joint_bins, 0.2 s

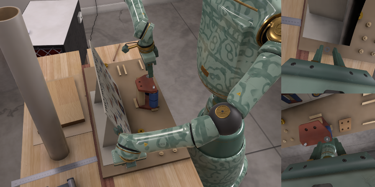R joints 90 34 -105 117 -122 91 -119, 351 -114 155, -9 1 -100, -9 -100 0, 40. L joints 68 28 -84 49 121 -79 -59, 557 218 48, -4 -35 -93, -100 9 1, 32. Torso joints 443. Base. Camera 679 791 959, -21 -68 -70, -94 33 -3

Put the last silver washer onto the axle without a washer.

134 141 129 129 132 131 125 94 123 122 130 117 126 132 120 73 128 128 128 128
